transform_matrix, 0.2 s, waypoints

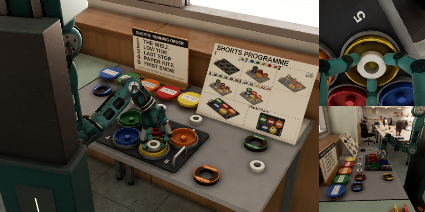R 278 -201 41, 0 0 -100, -11 99 0, 45, tips 0 -31 152, 26 15 152, -27 15 152. Base. Camera -874 -559 954, 81 24 -53, 26 -96 -2
matrix: -0.994 -0.112 -0.004 0.278 -0.112 0.994 0.001 -0.201 0.004 0.001 -1.000 0.041; gripper: 0.045; thumb: 0.000 -0.031 0.152; index: 0.026 0.015 0.152; middle: -0.027 0.015 0.152
base: 0.000 0.000 0.000

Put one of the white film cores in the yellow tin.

matrix: -0.994 -0.112 -0.002 0.278 -0.112 0.994 0.000 -0.201 0.002 0.000 -1.000 0.039; gripper: 0.046; thumb: 0.000 -0.032 0.152; index: 0.027 0.015 0.152; middle: -0.028 0.016 0.152
